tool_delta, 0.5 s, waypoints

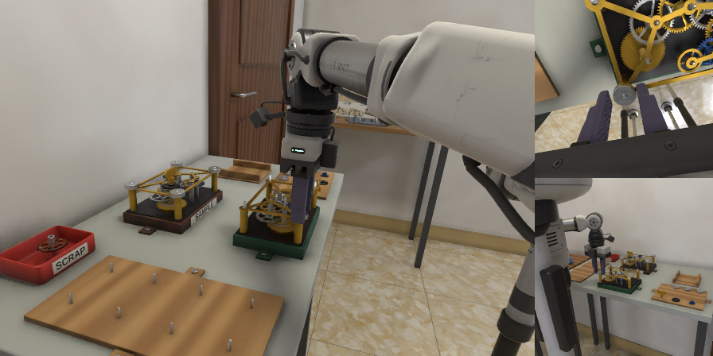R 64 213 473, 0 100 -1, 33 1 94, 30. Base. Camera 294, 2 33 94, 100 -6 0

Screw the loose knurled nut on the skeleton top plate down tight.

R500500499499500369500 B500500500
